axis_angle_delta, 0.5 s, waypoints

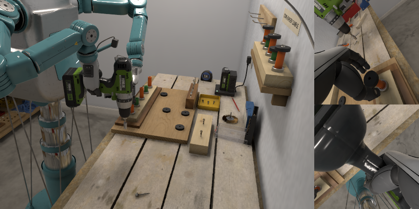R 346 -183 257, -8 73 -68, 7 -67 -74, 0, tips 15 58 109, 21 44 88, 5 37 78. L 391 27 130, 0 -4 -100, -27 96 -4, 51, tips 15 -14 124, 22 -80 125, 4 -80 125. Base. Camera 748 -1034 648, -20 88 -44, 97 24 3

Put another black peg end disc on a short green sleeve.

right position: -0.1 -0.1 0.4; rotation: -0.70 -0.71 0.01 1.6; thumb: 0.6 3.1 -2.8; index: -0.2 -1.2 -1.3; middle: 0.1 -0.2 -1.0
left position: 6.9 -0.3 1.3; rotation: 0.03 0.01 1.00 18.2; gripper: 5.1; thumb: 0.0 0.0 0.0; index: 0.0 0.0 0.0; middle: 0.0 0.0 0.0
base: 0.0 0.0 0.0
